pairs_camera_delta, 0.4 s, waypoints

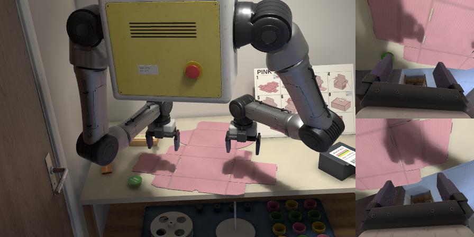R 239 110 1612, 7 87 49, 97 6 -25, 94. L -53 100 1675, 7 87 49, 97 6 -25, 94. Base. Camera 1028, -7 -87 -48

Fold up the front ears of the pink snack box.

R: position x=+0 y=+1 z=-1 rotation rx=-0.1 ry=+0.0 rz=+0.0 | L: position x=+0 y=+1 z=-1 rotation rx=-0.1 ry=+0.0 rz=+0.0 | base forward=+48 left=+10 turn_left=-0.2
